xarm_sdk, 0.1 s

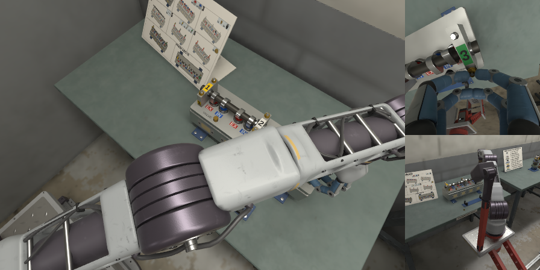R 852 -364 1061, -18 7 -98, -35 -94 0, 8, tips 16 -12 131, 18 12 131, -18 5 129, -18 -5 129. Base. Camera 558 -249 1639, 32 28 -91, 65 -76 -1
arm.set_servo_cartesian([851.6, -364.0, 1060.7, -180.0, 11.0, -20.2])
arm.set_gripper_position(52)
arm.move_thumb(16.4, -11.9, 130.5)
arm.move_index(18.4, 11.8, 131.0)
arm.move_middle(-18.4, 4.9, 128.7)
arm.move_ring(-18.4, -5.3, 128.9)
base.move(0.0, 0.0, 0.0)

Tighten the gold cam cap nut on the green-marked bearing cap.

arm.set_servo_cartesian([857.6, -355.8, 1059.7, -180.0, 11.0, -50.2])
arm.set_gripper_position(0)
arm.move_thumb(18.7, 10.8, 112.1)
arm.move_index(18.4, -21.9, 101.4)
arm.move_middle(-18.4, -23.9, 102.6)
arm.move_ring(-18.4, 23.9, 101.8)
base.move(0.0, 0.1, 0.0)
